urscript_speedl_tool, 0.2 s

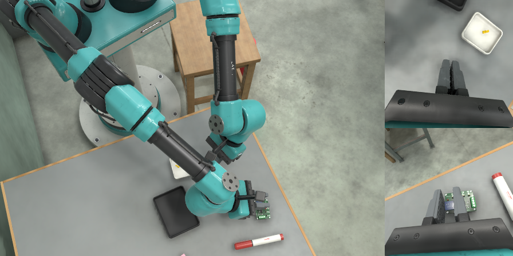R 181 1110 275, 84 54 8, 9 0 -100, 18. L 53 1108 393, -40 85 -33, -63 0 77, 3. Camera 1147, -1 91 41, 100 1 0

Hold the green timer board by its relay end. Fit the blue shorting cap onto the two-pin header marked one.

speedl(in_tool([0.029, -0.038, -0.051, 0.22, 0.07, 0.02]), a=5) # right
rq_move(255) # right
speedl(in_tool([0.057, -0.009, -0.186, -0.07, 0.20, -0.20]), a=5) # left
rq_move(254) # left
